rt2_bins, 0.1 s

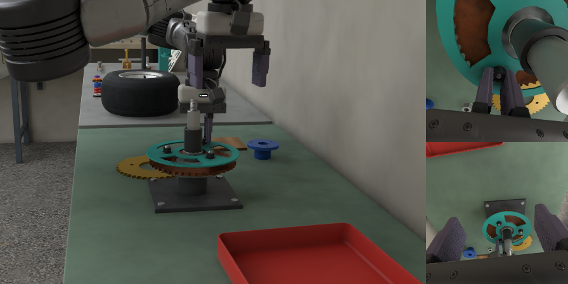R 505 -334 272, 0 0 -100, -97 -23 0, 94. L 477 -80 111, 1 -7 -100, -100 -6 0, 14. Base. Camera 419 -1238 418, 7 96 -27, 100 -6 3

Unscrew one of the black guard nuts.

0 128 128 128 128 128 128 0 126 127 128 128 128 168 236 128 128 128
